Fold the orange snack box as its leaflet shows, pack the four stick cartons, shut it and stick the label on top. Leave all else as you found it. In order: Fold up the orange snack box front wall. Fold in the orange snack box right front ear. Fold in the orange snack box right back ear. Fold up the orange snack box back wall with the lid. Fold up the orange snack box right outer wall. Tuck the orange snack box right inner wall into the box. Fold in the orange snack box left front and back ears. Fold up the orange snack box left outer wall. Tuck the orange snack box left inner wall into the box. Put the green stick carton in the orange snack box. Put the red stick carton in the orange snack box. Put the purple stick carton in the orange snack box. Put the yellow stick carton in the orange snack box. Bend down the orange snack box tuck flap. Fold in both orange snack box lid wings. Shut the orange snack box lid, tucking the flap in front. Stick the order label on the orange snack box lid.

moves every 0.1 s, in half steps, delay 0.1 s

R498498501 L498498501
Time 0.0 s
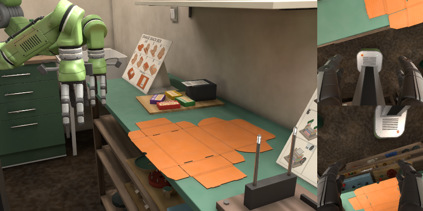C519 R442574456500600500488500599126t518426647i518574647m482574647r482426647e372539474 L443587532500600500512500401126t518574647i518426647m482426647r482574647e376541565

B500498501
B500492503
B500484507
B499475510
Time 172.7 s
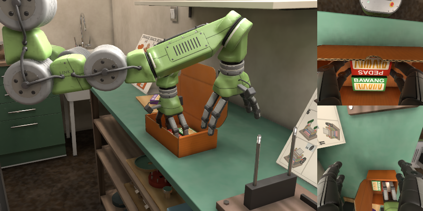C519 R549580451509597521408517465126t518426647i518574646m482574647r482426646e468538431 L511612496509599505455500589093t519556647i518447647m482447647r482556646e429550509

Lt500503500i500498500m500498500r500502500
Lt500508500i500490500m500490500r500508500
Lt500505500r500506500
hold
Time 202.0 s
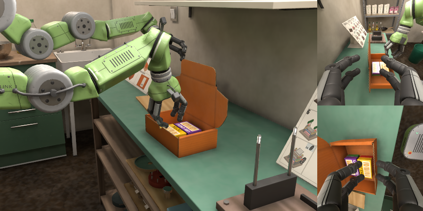C519 R507590479515595526412525460026t518475646i518518645m482518645r482482645e435547420 L515551538544542421411507455049t519533646i518468647m482468646r482532647e427522539

R497498495t500508499i500493498m500493498r500508498 L497500493
Rt500499502i500509503m500509503r500491503
hold
hold
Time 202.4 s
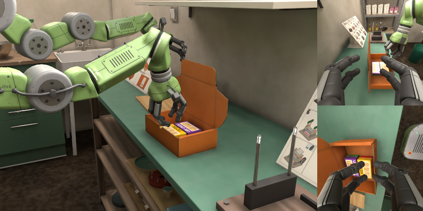C519 R507589479515595526412525460024t518479646i518519646m482519646r482481646e435547420 L515551537544542421411507455049t519533646i518468647m482468646r482533647e427522538

R497516499 L507508481
R497532499 L515518466
R497540499 L519522456
R497538499 L518518459
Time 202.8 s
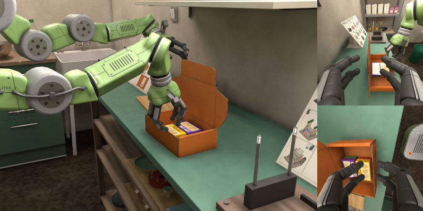C519 R507595479515595526412525460027t518478647i518522647m482521647r482478647e435549420 L518554532544542420411506455049t519533646i518468647m482467646r482533647e428525536

R496540500 L517516461
R496536500 L515514465
R497522499 L509510476
hold
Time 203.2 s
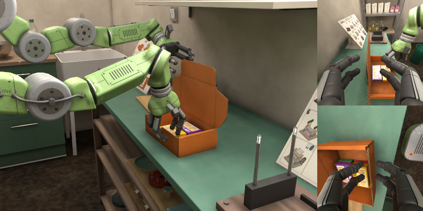C519 R507602479515595526412525460027t518478647i518522647m482521647r482478647e434552419 L521557526543542420411506455049t519533646i518468647m482467646r482533647e429527533

Re503516503 Le506550504
Le506548504
Le506548504
Le506548504
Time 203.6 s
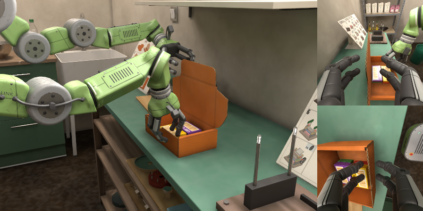C519 R507602479515595526412525460028t518478647i518522647m482521647r482478647e434554419 L521557526544542421411507455049t519533646i518468647m482467646r482533647e429527532

Le506548504
Le506548504
L497496499
R497498499
L496496500
hold
L497498497
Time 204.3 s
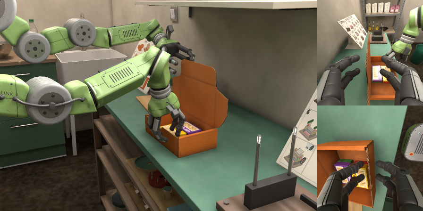C519 R507602479515595526412525460028t518478647i518522647m482521647r482478647e434554419 L521557526544542421411507455049t519533646i518468647m482467646r482533647e429527533

Le506550504
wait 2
Rt500506500i500494500m500494500r500506500 Lt500495500i500506500m500505500r500494500
Rt500512500i500489500m500489500r500511500 Lt500489500i500512500m500511500r500489500
Rt500504499i500494499m500494499r500506499 Lt500488500i500512500m500512500r500488500
Rt500511496i500484494m500484494r500516494 Lt500488500i500513500m500512500r500488500
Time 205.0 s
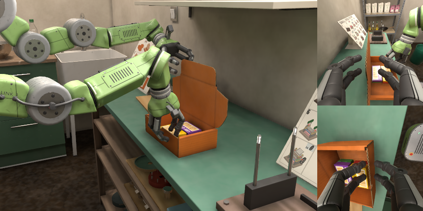C519 R507602479515595526412525460011t518486647i518514647m482514647r482486647e434554419 L521557526544542421411507455031t519523646i518477647m482476647r482524647e429527532

Rt500504500i500497500m500496500r500504500 Lt500488500i500513500m500512500r500488500
Rt500505499i500493498m500493498r500507498 Lt500494500i500502499m500506500r500494500
Rt500509496i500485493m500485493r500515493 Lt500494498i500510496m500510497r500490497
Rt500515491i500477486m500477486r500523486 Lt500487494i500522490m500520491r500480491
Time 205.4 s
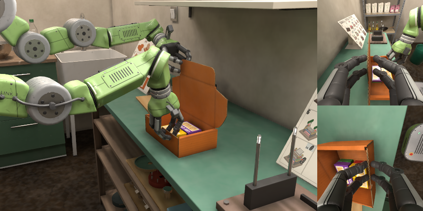C519 R507602479515595526412525460000t518491645i518507644m482507645r482492645e434554419 L521557526544542421411507455011t519513646i518486646m482486646r482513646e429527532

Rt500512494i500483491m500482490r500519490 Lt500480490i500531484m500529484r500471484
Rt500510494i500487493m500485492r500517491 Lt500483491i500526485m500524486r500475485
Rt500510495i500488494m500486493r500516492 Lt500485492i500523487m500521488r500476486
Lt500486493i500521488m500520489r500477487
L497496497502500495500i500521489r500478488
L494498496507500486500t500487493m500519490
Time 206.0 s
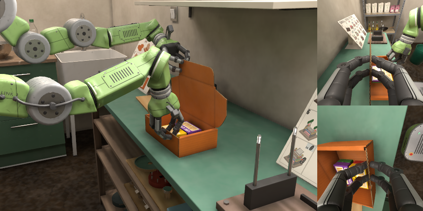C519 R507602479515595526412525460000t518492644i518506643m482506644r482492644e434554419 L521557526544542421411507455000t519507644i518494643m482494643r482507644e429528532

L489500496514500474500i500520489r500479489
L486502493519502460500t500488494i500520489m500518490r500480489
L483504492526502451500m500517491
L482508490529500443500t500489495i500519490m500515492r500480490
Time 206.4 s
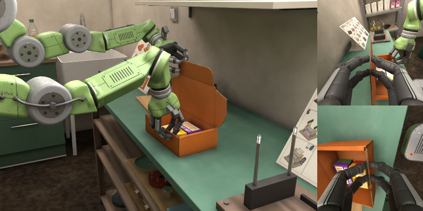C519 R507602479515595526412525460000t518492644i518506643m482506644r482492644e434554419 L520557525550541424414525456000t519507644i518494644m482495643r482508644e424533529

L484512490531500439500t500490495r500480490
L485516491531500437500t500492496i500519490m500513493r500480490
L486520493532502435500t500493496i500518491m500512494r500481491
L486524493533502434500m500511494r500482491
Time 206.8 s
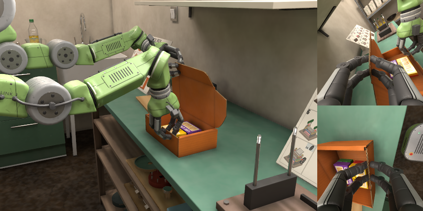C519 R507602479515595527412525461000t518492644i518506643m482506644r482492644e434554419 L517559524567530433436569467000t519506644i518492644m482495643r482509644e411549521

L486528493535500433500t499494497i500517492m500510495r500483492
L489530494534500431500
L489530496532500435500
L495530498531500437500t500494497
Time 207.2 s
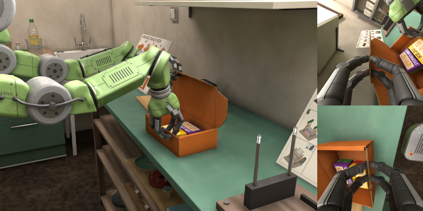C519 R507602479515595527412525461000t518492644i518506643m482506644r482492644e434554419 L515563523577512437475596487000t518506644i518492644m482494644r482508644e403560517

Ri500488494m500487494r500517491 L497528499529500443500
L500524500526500451500t500495497i500516492m500511495r500485493
L501520502521500460500m500510495
L501516502517500466500r500486493
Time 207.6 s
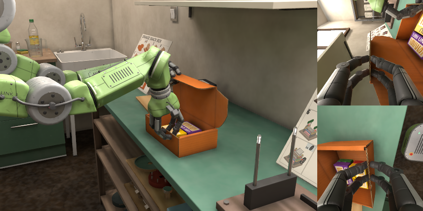C519 R507602479515595526412525461000t518492644i518506643m482506644r482492644e434554419 L515567522578494438512599506000t519507644i518493644m482494644r482508644e403566517

L500512500511500475500t500494497
L500508500506500489500t500493497i500516492m500512494r500485493
Li500517492
L497502499
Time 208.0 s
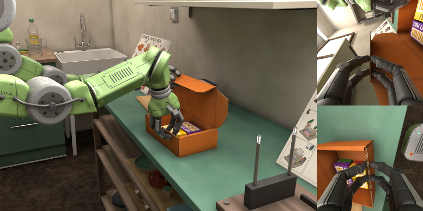C519 R507602479515595526412525460000t518492644i518506643m482506644r482492644e434554419 L515569523577487438526596513000t519507644i518493644m482494644r482508644e404567517

Li500516492
hold
Lt500494497i500515493m500511495r500486494
Li500514493m500510495r500487494
hold
Lt500495497
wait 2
Lt500494497
Lt500493497i500516492m500512494r500485493
Ri500489495 Lr500485492
Li500516491
hold
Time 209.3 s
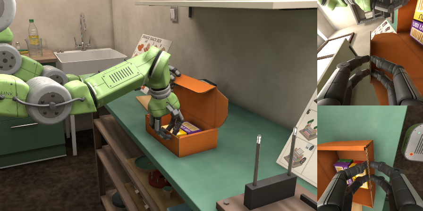C519 R507602479515595526412525460000t518492644i518506644m482506644r482492644e434554419 L515569523577487438526596513000t519507644i518493644m482494644r482507644e404567517

Li500516492r500486493
Li500515492m500511494
Lt500494497
hold
L497494499493500514500m500511495
L496484500481500540500
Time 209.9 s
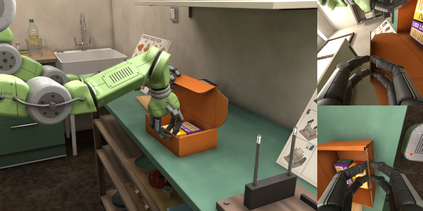C519 R507602479515595526412525460000t518492644i518506644m482506644r482492644e434554419 L515569523577489438523597511000t519508644i518493644m482493644r482507644e404567517

Rt500509495m500487494 L496474500470500560500t500493497m500512494e491486495
L499470498463500572500i500516492
L503470501464500574500
L506470504466500569500i500515492r500486493
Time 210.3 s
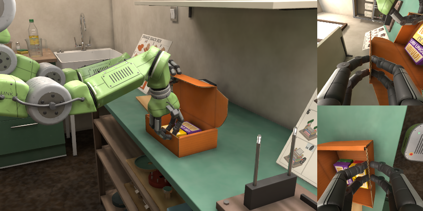C519 R507602479515595526412525460000t518492644i518506644m482507644r482492644e434554419 L515564523577511438477597488000t519508645i518494644m482493644r482507644e404562517

L506478504475500551500
Rt500510495i500488494m500486493r500518490 L503488501486500526500
hold
hold
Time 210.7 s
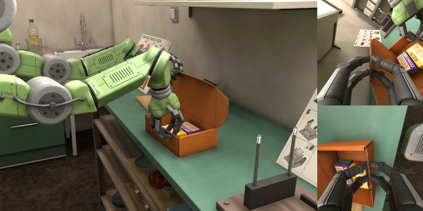C519 R507602479515595526412525460000t518492644i518506644m482507644r482493644e434554419 L516562523574521436455586477000t519508645i518494644m482493644r482507644e407557519

Li500514493m500511495r500487493
Rt500505498i500494498m500493497r500509496 Lt500496498i500507497m500506498r500493497
Rt500499500i500499500m500499500r500501500 Lt500501500i500501500m500501500r500499500
Ri500501500m500501500r500499500 Li500499500m500499500r500501500
Rt500499500i500501500m500501500r500499500 Lt500501500i500499500m500498500r500501500
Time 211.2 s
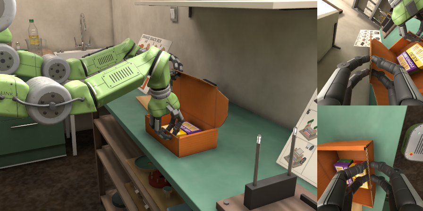C519 R507602479515595526412525460001t518490645i518507644m482508645r482491645e434554419 L516561523574521436455586477001t519510645i518493645m482492644r482509645e407557519

Rt500498500i500502500m500502500r500498500 Lt500502500i500498500m500498500r500502500
Rt500498500i500503500m500503500r500498500 Lt500503500i500498500m500497500r500502500
Rt500490501i500512501m500512501r500490501 Lt500510501i500489501m500490501r500510501
Rt500490501i500512501r500489501 Lt500510501i500488501m500489501r500511501
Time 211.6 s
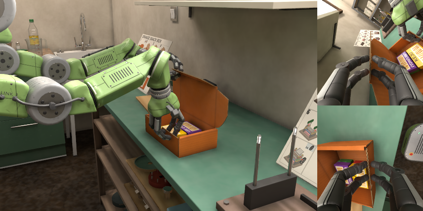C519 R507602479515595526412525460009t518486645i518512644m482512645r482488645e434554419 L516561523574521436455586477009t519514645i518489645m482488644r482512645e407557519

Rt500492501i500510502m500510502r500490501 Lt500508501i500489501m500490501r500510501
Rt500496501i500506501 Lt500504501i500494501m500494501r500506501
Ri500503501m500503501 Li500497501
Li500498501m500498501
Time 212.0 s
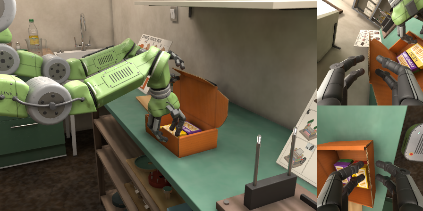C519 R507602479515595526412525460027t518478646i518521646m482521646r482478646e434554419 L516562523574521436455586477027t519522646i518479646m482479646r482522646e407557519

R499480498t500499500 L481494511t500501500
R500446496m500501500 L454484534499500503500
R515426484503500503500 L435478550502504504500
R537434465508500507500 L433480555509508500500
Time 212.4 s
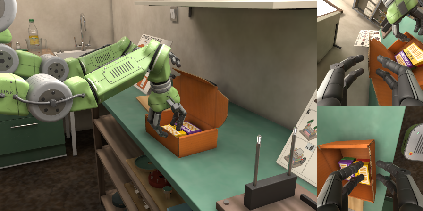C519 R508593478515595527412525461029t518477646i518522646m482523647r482478646e436551420 L508559529573522435454586477030t519523647i518477647m482477646r482522646e404557520

R559452446511498510500 L450488549522516494500
R575462434513498514500 L474500543540528486500
R584468428514498516500 L492508535554538479500
R585468426516498515500 L499512531563544475500
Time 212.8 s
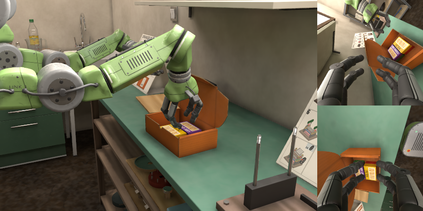C519 R522585467506593536410520462029t518477646i518522646m482523647r482478646e448544418 L501559538564533430461592507030t519523647i518477647m482477646r482522646e407552528

R582470434516498515500 L500512529567546473500
R580472445513498514500 L499512527569546473500
R580480468509496516500 L499512527564546473500
R580488492504494518500 L503514525560546472500
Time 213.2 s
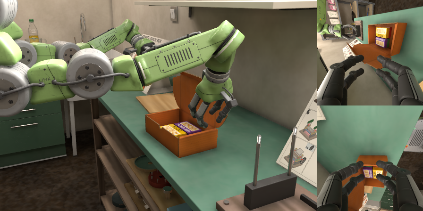C519 R539580456494589544409513461029t518477646i518522646m482523647r482478646e467535415 L501563545550554432489581557030t519523647i518477647m482477646r482522646e415546535

R574492508501494517500 L505514520551542477500
R557496513501494513500 L504514514538532482500
R539498513502496508500 L501510511527524487500
R530498513500498504500 L499508507521522488500
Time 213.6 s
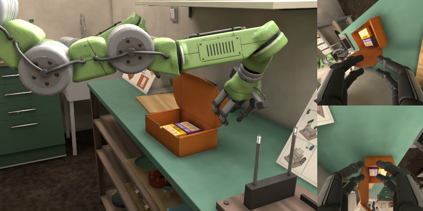C519 R551580458482587545410503457029t518477646i518522646m482523647r482478646e486523417 L503567548542567438515562577030t519523647i518477647m482477646r482522646e420544537

R530496513500498504500 L499506507521522488500
R527498512500496504500 L501510506523526487500
R514498507499498503500 L508518512531540481500
Re511506506 L514528516539556475500
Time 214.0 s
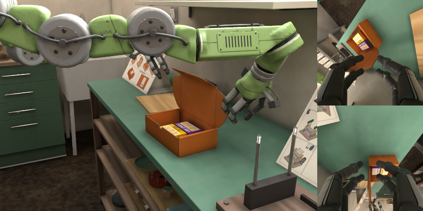C519 R557579460477587545411500455029t518477646i518522646m482523647r482478646e495514419 L503569550537573442538545581030t519523647i518477647m482477646r482522646e423543538

Re502518499 L516532515543564474500
R495498498 L515532513545568473500
L515532513542568472500
L514530511538562473500
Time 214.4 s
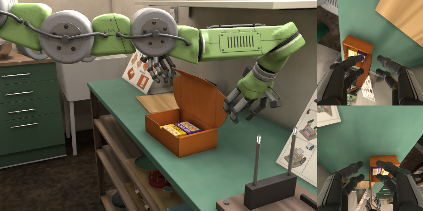C519 R557579460478587544411500455029t518477646i518522646m482523647r482478646e495516419 L507577554526583451578512561030t519523647i518477647m482477646r482522646e430542539

L507518506524540485500
hold
hold
hold
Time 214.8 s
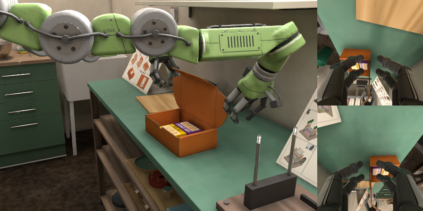C519 R557579460478587544411500455029t518477646i518522646m482523647r482478646e495516419 L508580555523586455588501547030t519523647i518477647m482477646r482522646e432542538

hold
R481498526502500499500 L508498474501498497500
R471498551501498497500 L520498449503498497500
R464500561501498497500 L525500440
